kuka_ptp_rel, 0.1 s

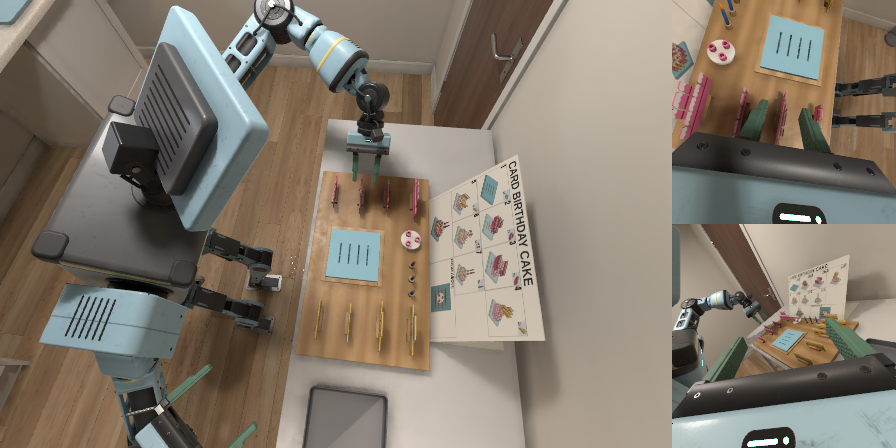R joints 28 40 64 139 -60 82 2, 311 -345 299, 64 77 -7, 74 -64 -22, 110. L joints -20 130 39 102 -27 53 -74, 503 215 143, 0 -63 -78, -100 1 0, 44. Torso joints 396. Base. Camera 501 -273 898, -7 41 -91, 99 12 -3

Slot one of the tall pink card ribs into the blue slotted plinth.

L: PTP_REL {A1 -0.47, A2 -0.26, A3 -0.31, A4 0.70, A5 -0.39, A6 -0.92, A7 -0.25}
L: GRIP(28.0)
